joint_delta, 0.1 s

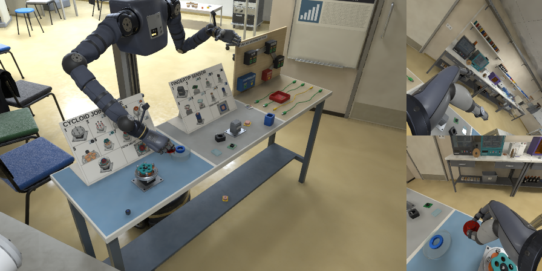R joints 10 79 -48 81 -20 23 134, 462 -456 157, 9 58 -81, 99 -15 1, 11, tips 15 29 124, 15 65 126, 7 45 63, -10 43 56, -22 42 50. L joints -9 31 7 138 57 -37 71, 462 164 465, 35 -93 -7, -94 -35 -6, 96, tips 15 12 123, 21 -106 124, 4 -106 125, -13 -107 122, -28 -104 102. Torso joints 936. Base. Camera 1087 -1388 963, -37 75 -56, 89 45 1

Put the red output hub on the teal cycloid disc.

R501501499501499499501489t500510498i501491498m500499500r500500500l501499500 L498501501500502501499500 B500500454
